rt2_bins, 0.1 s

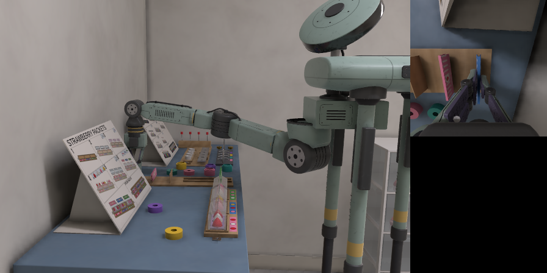R 842 -303 54, 0 0 -100, 100 4 0, 6. Base. Camera 468 1220 447, 6 -98 -16, -100 -6 1

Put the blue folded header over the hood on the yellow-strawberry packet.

0 128 128 141 128 128 128 255 128 128 128
